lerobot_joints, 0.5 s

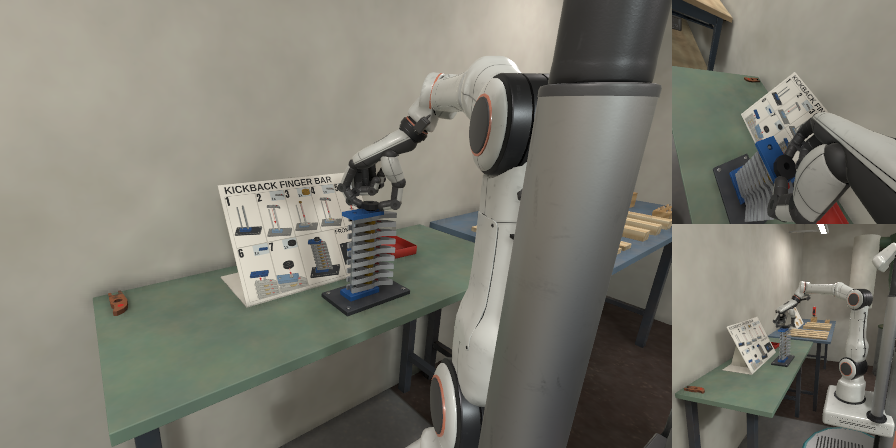R joints 36 -5 95 7 94 -101, 498 -152 222, 0 0 -100, 83 56 0, 18, tips 24 39 154, 24 94 155, 9 61 100, -14 57 89, -30 57 80. Torso joints 275. Base. Camera -156 380 451, 79 -53 -30, -55 -84 2
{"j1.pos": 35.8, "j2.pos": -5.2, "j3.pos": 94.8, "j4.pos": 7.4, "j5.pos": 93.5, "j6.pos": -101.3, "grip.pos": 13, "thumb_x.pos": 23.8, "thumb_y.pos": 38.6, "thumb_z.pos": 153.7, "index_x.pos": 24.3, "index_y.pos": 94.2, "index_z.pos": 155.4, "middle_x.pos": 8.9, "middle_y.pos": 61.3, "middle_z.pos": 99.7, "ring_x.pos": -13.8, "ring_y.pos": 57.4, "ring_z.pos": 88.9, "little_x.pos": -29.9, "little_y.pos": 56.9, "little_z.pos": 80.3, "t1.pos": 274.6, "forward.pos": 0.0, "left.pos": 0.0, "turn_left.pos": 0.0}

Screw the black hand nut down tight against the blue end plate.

{"j1.pos": 31.6, "j2.pos": -14.8, "j3.pos": 103.8, "j4.pos": 4.3, "j5.pos": 73.0, "j6.pos": -63.2, "grip.pos": 2, "thumb_x.pos": 26.0, "thumb_y.pos": 56.5, "thumb_z.pos": 147.8, "index_x.pos": 27.1, "index_y.pos": 77.6, "index_z.pos": 148.6, "middle_x.pos": 8.9, "middle_y.pos": 61.4, "middle_z.pos": 91.3, "ring_x.pos": -14.6, "ring_y.pos": 58.7, "ring_z.pos": 81.0, "little_x.pos": -30.2, "little_y.pos": 59.0, "little_z.pos": 74.0, "t1.pos": 274.6, "forward.pos": -0.1, "left.pos": -0.2, "turn_left.pos": 0.0}
